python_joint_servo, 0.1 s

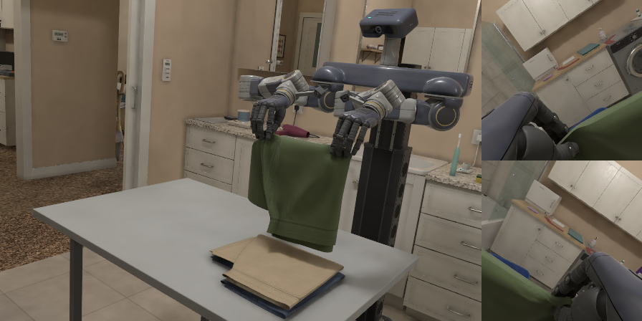R joints 33 94 -82 91 42 -62 69, 653 -92 1125, 41 12 -90, 91 0 42, 2, tips 12 36 123, 22 51 126, 4 54 126, -13 47 122, -28 49 109. L joints -53 91 79 91 -44 -59 -48, 656 117 1124, 41 -13 -90, -91 1 -42, 2, tips 22 -34 125, 21 -52 126, 6 -48 125, -12 -43 120, -28 -49 109. Torso joints 585. Base. Camera 1673 555 1326, -79 -57 -22, -60 80 9
right.servo_j([0.584, 1.637, -1.424, 1.582, 0.731, -1.079, 1.203])
right.gripper.move(0.002)
right.move_thumb(0.012, 0.036, 0.123)
right.move_index(0.022, 0.051, 0.126)
right.move_middle(0.004, 0.054, 0.126)
right.move_ring(-0.013, 0.047, 0.122)
right.move_little(-0.028, 0.049, 0.109)
left.servo_j([-0.917, 1.585, 1.376, 1.589, -0.759, -1.027, -0.832])
left.gripper.move(0.002)
left.move_thumb(0.022, -0.034, 0.125)
left.move_index(0.021, -0.052, 0.126)
left.move_middle(0.006, -0.048, 0.125)
left.move_ring(-0.012, -0.043, 0.120)
left.move_little(-0.028, -0.049, 0.109)
torso.move(0.585)
base.move(0.000, 0.000, 0.000)

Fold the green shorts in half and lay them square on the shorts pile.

right.servo_j([0.547, 1.622, -1.450, 1.511, 0.657, -1.021, 1.225])
right.gripper.move(0.000)
right.move_thumb(0.020, 0.074, 0.103)
right.move_index(0.018, 0.025, 0.112)
right.move_middle(0.004, 0.042, 0.119)
left.servo_j([-0.864, 1.564, 1.387, 1.519, -0.678, -0.979, -0.864])
left.gripper.move(0.000)
left.move_thumb(0.021, -0.076, 0.102)
left.move_index(0.018, -0.025, 0.113)
left.move_middle(0.005, -0.038, 0.119)
left.move_ring(-0.011, -0.041, 0.119)
